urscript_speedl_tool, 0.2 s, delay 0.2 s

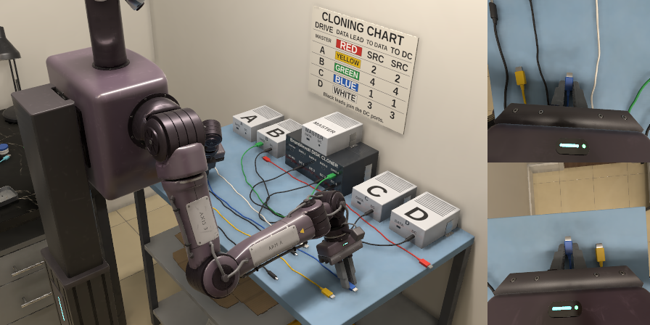R 254 978 1039, 26 91 -33, -79 0 -61, 15. L -147 977 1568, -18 91 38, 90 0 43, 15. Base. Camera 995, -1 52 86, 100 1 0

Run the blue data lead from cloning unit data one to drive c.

speedl(in_tool([-0.033, -0.049, -0.107, 0.57, 0.04, -0.28]), a=5) # right
rq_move(255) # right
speedl(in_tool([-0.009, 0.075, -0.136, -0.77, 0.18, 0.19]), a=5) # left
rq_move(255) # left
set_base([0.000, 0.000, 0.00])
